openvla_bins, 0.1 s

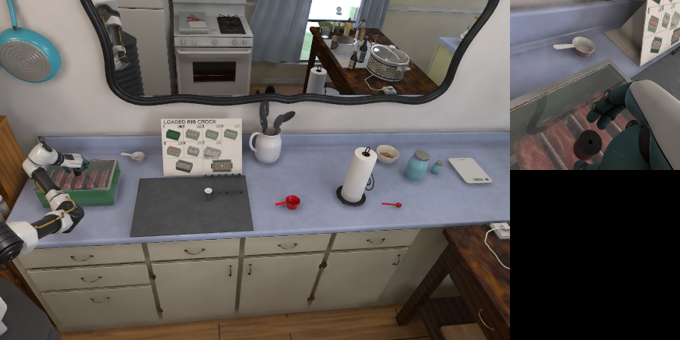R -847 -5 1661, -22 56 80, 81 -35 47, 45, tips 15 17 124, 23 77 126, 6 77 125, -10 39 65, -21 39 59. Base. Camera 1312, 7 -74 -66

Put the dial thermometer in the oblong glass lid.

133 121 124 126 125 124 119 128 128 128 128 128 128 128 128 128 128 128 128 128 128 128 128 128 128
